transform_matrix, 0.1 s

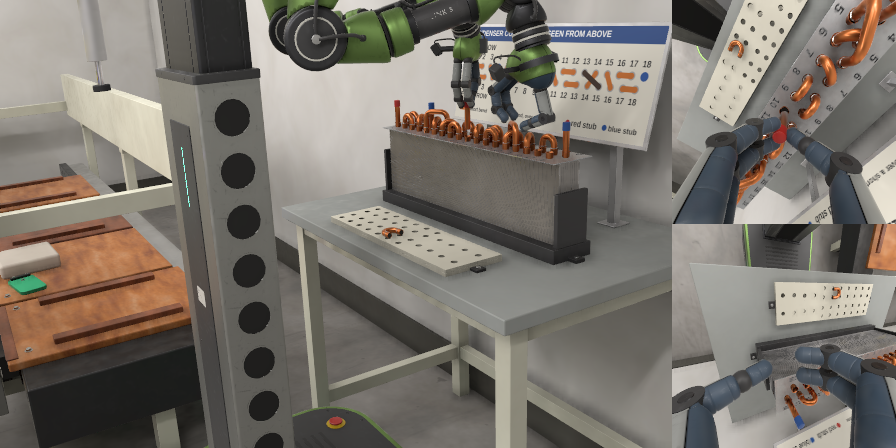R 339 -307 290, 3 38 -93, -9 92 37, 22, tips 0 -20 130, 12 19 130, -12 19 131. L 478 6 291, -5 -3 -100, 87 50 -6, 4, tips 0 10 145, 12 -12 147, -12 -10 146. Base. Camera -520 -1291 522, 43 86 -29, 88 -46 -7
right matrix: -0.995 -0.090 0.031 0.339 -0.072 0.923 0.377 -0.307 -0.063 0.373 -0.926 0.290; gripper: 0.022; thumb: 0.000 -0.020 0.130; index: 0.012 0.019 0.130; middle: -0.012 0.019 0.131
left matrix: -0.498 0.866 -0.046 0.478 0.867 0.497 -0.034 0.006 -0.007 -0.057 -0.998 0.291; gripper: 0.004; thumb: 0.000 0.010 0.145; index: 0.012 -0.012 0.147; middle: -0.012 -0.010 0.146
base: 0.000 0.000 0.000

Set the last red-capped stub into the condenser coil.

right matrix: -1.000 -0.002 0.001 0.341 -0.002 0.952 0.306 -0.325 -0.001 0.306 -0.952 0.285
left matrix: -0.503 0.864 -0.033 0.478 0.864 0.503 -0.022 0.007 -0.002 -0.040 -0.999 0.281; gripper: 0.000; thumb: 0.000 0.005 0.143; index: 0.012 -0.005 0.144; middle: -0.012 -0.008 0.145
